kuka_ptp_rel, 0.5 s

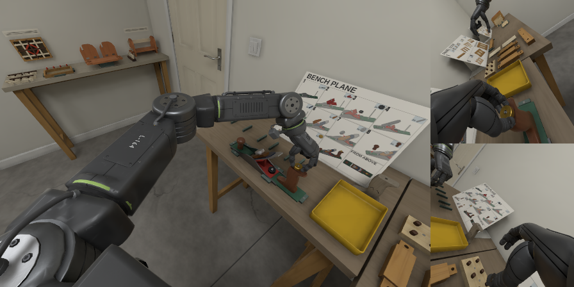R joints 133 116 -120 129 76 -47 7, 432 -400 1041, 41 9 -91, 89 19 42, 52, tips 11 7 104, 18 72 105, 3 72 105, -8 31 50, -17 32 45. L joints 90 17 -93 69 120 -62 -52, 557 -32 969, 0 1 -100, 9 100 1, 16, tips 16 -25 104, 21 -55 106, 5 -53 105, -8 -34 48, -18 -35 43. Torso joints 700. Base. Camera 128 37 1376, 65 35 -67, 47 -88 0

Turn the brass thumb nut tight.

R: PTP_REL {A1 0.07, A2 -0.09, A3 0.21, A4 0.11, A5 0.03, A6 -0.24, A7 0.18}
R: GRIP(51.7)
L: PTP_REL {A1 1.07, A2 -3.38, A3 -1.85, A4 -6.42, A5 4.84, A6 -5.76, A7 -10.80}
L: GRIP(1.7)
L: SET_thumb({thumb_x -2.3, thumb_y -0.2, thumb_z 0.0})
L: SET_index({index_x -0.2, index_y 1.3, index_z -0.7})
L: SET_middle({middle_x 0.3, middle_y -1.4, middle_z 0.6})
L: SET_ring({ring_x -1.0, ring_y -0.8, ring_z -0.8})
SET_torso({t1 -1.3})
